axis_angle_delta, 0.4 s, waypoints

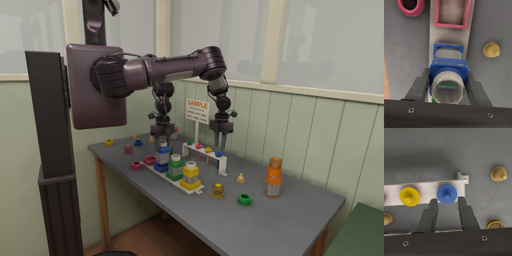R 576 -77 141, 0 0 -100, 25 -97 0, 30. L 330 46 119, 0 0 -100, 97 24 0, 51. Base. Camera -63 -914 518, 48 83 -27, 87 -49 4

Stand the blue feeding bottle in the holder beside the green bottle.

right position: 0.0 0.0 0.0; rotation: -0.96 0.28 0.10 0.1
left position: -0.1 0.0 -0.9; gripper: 4.5
base: 0.0 0.0 0.0
